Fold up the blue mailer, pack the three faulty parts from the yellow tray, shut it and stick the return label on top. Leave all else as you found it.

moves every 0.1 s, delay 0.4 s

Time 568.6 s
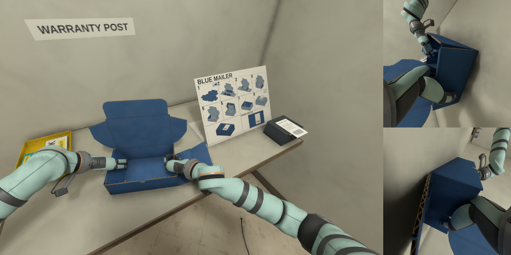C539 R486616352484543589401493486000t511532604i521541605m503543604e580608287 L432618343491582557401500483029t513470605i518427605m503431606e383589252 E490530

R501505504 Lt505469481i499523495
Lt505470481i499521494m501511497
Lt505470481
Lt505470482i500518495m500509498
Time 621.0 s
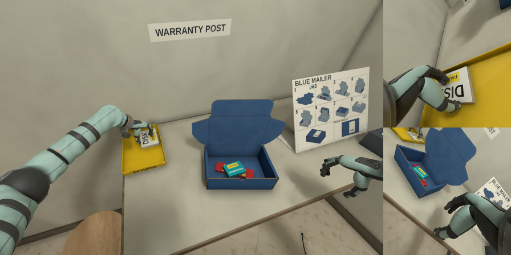C540 R590592310500600500475500597048t512509605i518570605m503570605e634551224 L443620385500600501437501423051t513492604i518427605m504428605e401578298 E508530

L499490500i500499500m500504500
L500491500m500501500
L500495499m500499499
hold
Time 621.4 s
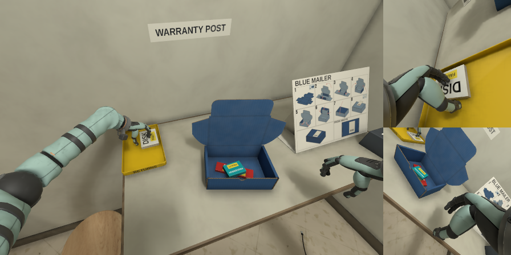C540 R590592310500600500475500597048t512509605i518570605m503570605e634551224 L441620383500600501437501423050t513492604i518430605m503428606e400577298 E508530

hold
L500490499501503500500t500502500i500498500m500497500
L500481499502506501500t500508500i500492500m500492500
L501482499503509502500t500513500i500487500m500486500
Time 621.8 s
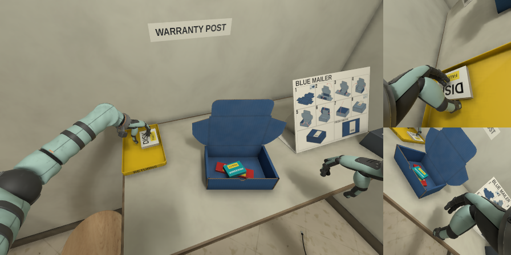C540 R590592310500600500475500597048t512509605i518570605m503570605e634551223 L441618383500600500436500423049t513492604i518429605m503430605e400576298 E508530

L501488499504511503500t500517499i500484499m500483500
L501492499505512503500
L501495499505513503500
L501496499505513503500
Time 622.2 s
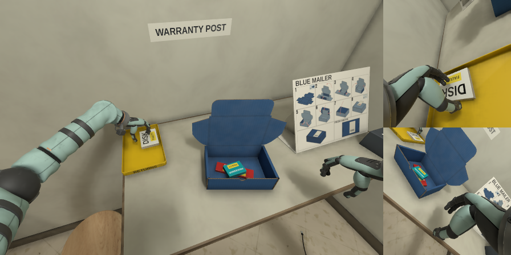C540 R590592310500600500475500597048t512509605i518570605m503570605e634551223 L441613383498600502432500427058t512496604i518425605m503425605e400574298 E508530

L501495499505513503500
L501495498505513504500
L501495498505513504500
L501495499505513503500
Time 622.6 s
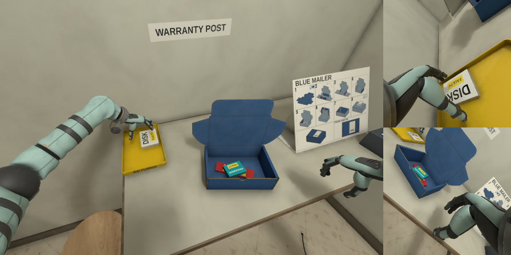C540 R590592310500600500475500597048t512509605i518570605m503570605e634551223 L442610384495599510419502441081t512510603i518411604m503411605e400574299 E508530

L500495499504512503500
L500496499502507502500
hold
hold
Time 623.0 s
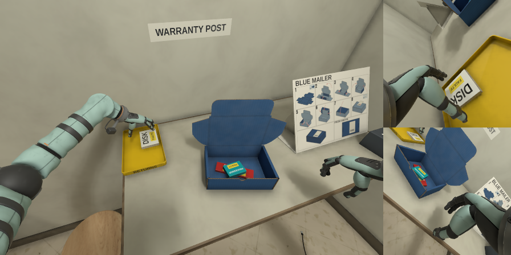C540 R590592310500600500475500597048t512509605i518570605m503570605e634551223 L442609384492598519409501459081t512511603i518411604m503411605e401574300 E508530

hold
hold
hold
hold
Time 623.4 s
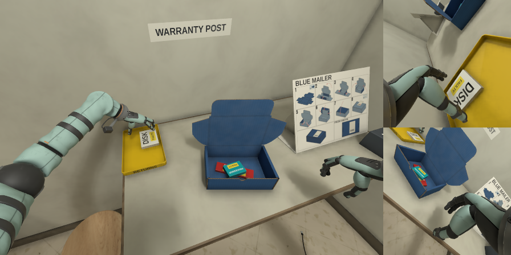C540 R590592310500600500475500597048t512509605i518570605m503570605e634551223 L443608384492597522406500467081t512511603i518411604m503411605e402573300 E508530

hold
L501501502
L502504505
L504508508
L504510509
L503512508
L502513506
L502513503501500500500
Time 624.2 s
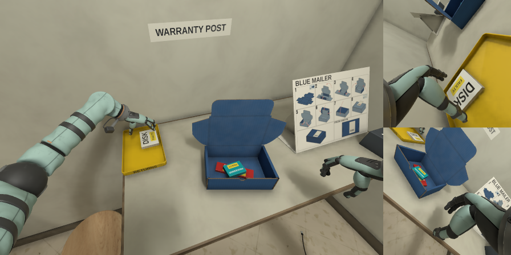C540 R590592310500600500475500597048t512509605i518570605m503570605e634551223 L443610386492597522406500467081t512511603i518411604m503411605e405574302 E508530

L501512501
L499509500
L500507499
L500505498
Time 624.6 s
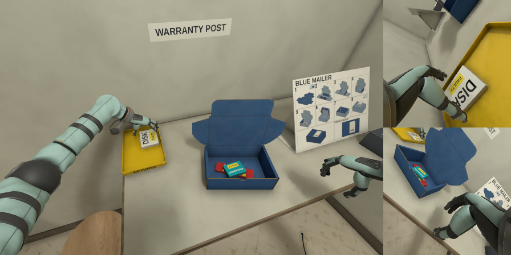C540 R590592310500600500475500597048t512509605i518570605m503570605e634551223 L445617390492597523405500467081t512511603i518411604m503411605e410576304 E508530

L499504498
hold
hold
L498503499i502501501
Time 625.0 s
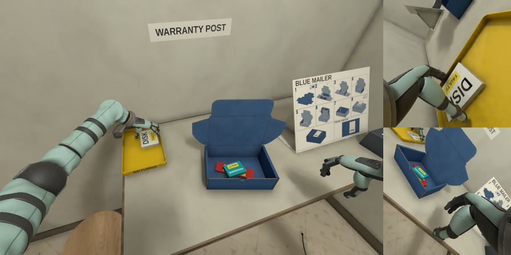C540 R590592310500600500475500597048t512509605i518570605m503570605e634551224 L445620390492597523405500467081t512511603i517411604m503411605e411577304 E508530

L497503499
L496503498i503502501
L495503497
L493504497i503504502
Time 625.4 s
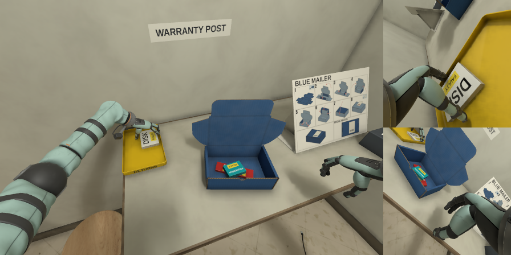C539 R590592310500600500475500597048t512509605i518570605m503570605e634551224 L445620390493597523405501467081t512511603i516410604m503411605e411578304 E508530

L492504496
L491504496i503508503
L492502496i501506502
L492502496i501507502
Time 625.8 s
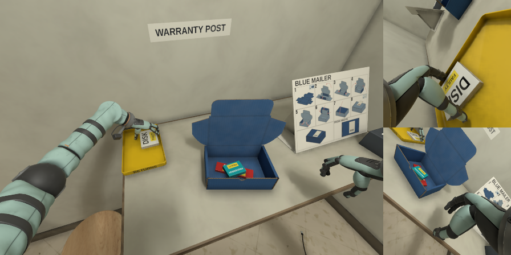C540 R590592310500600500475500597048t512509605i518570605m503570605e634551224 L444621390493597523406502467081t512511603i517406602m503411605e410578303 E508530

L493503497i500508503
L495503498i500509503
Lm500501501
Li500510504
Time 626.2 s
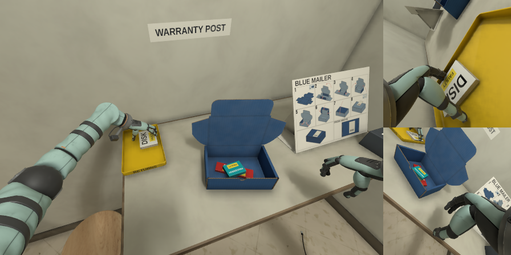C540 R590592310500600500475500597048t512509605i518570605m503570605e634551224 L441621389493597523406501467081t512511603i519407603m503410605e408579302 E508530

Li500511504m500502501
hold
Li500512504
L497502499
L499500500i501511503
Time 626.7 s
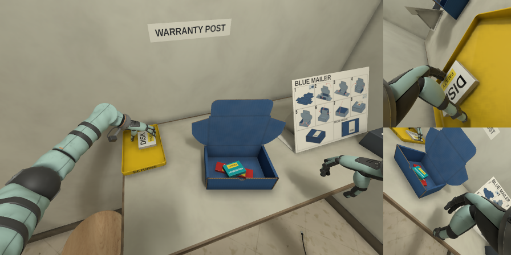C539 R590592310500600500475500597048t512509605i518570605m503570605e633551224 L440621389493597524405502467081t512511603i518408603m503409605e407579302 E508530

L502497500i501510503m501501500
L504496501m500500499
L505497501m500499499
L505500501i500502501m500499500
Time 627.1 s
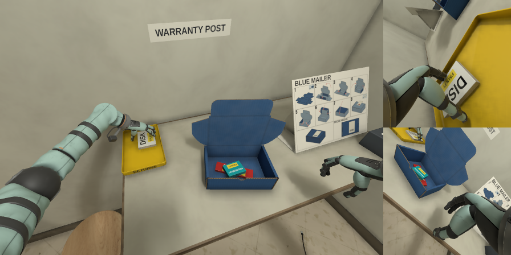C539 R590592310500600500475500597048t512509605i518570605m503570605e633551224 L441621389493597523405501467081t512511603i518412605m503411606e408578302 E508530

L504502500i500499500m500499500
L502503499i500497499
L500504499i499494498
L498503498i499493498
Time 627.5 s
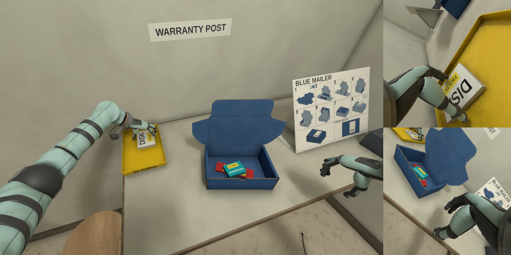C540 R590592310500600500475500597048t512509605i518570605m503570605e634551223 L443621389492597523405500467081t512511603i519419607m503411605e410578303 E508530

L496502497
L495500497
L495499497
L496499498
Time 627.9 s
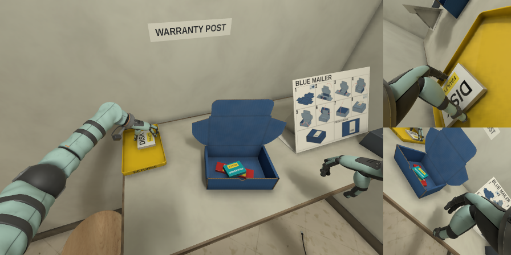C540 R590592310500600500475500597048t512509605i518570605m503570605e634551223 L443623389492597523405500467081t512511603i518416606m503410605e410578303 E508530

L497499498
L498499498
hold
hold
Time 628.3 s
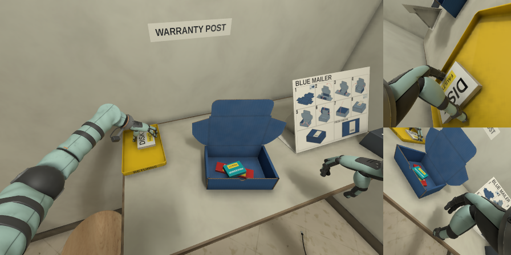C540 R590592310500600500475500597048t512509605i518570605m503570605e634551223 L442623389492597523405500467081t512511603i518411604m503410605e409579302 E508530

hold
L500498499t500496501i500504501m500504500
L501498499t500495501i500505501m500505500
Li500505501m500505500
